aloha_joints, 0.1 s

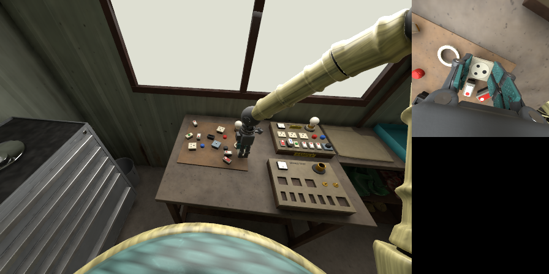R joints 127 13 27 110 125 35 137, 683 -87 59, 0 1 -100, -98 -19 0, 44. Torso joints 639. Base. Camera 131 14 690, 70 12 -71, 17 -99 0
[2.220, 0.226, 0.468, 1.923, 2.173, 0.613, 2.384, 0.39, 0.639, 0.000, 0.000, 0.000]

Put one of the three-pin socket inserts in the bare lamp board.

[2.244, 0.280, 0.490, 1.957, 2.125, 0.647, 2.235, 0.28, 0.639, 0.000, 0.000, 0.000]
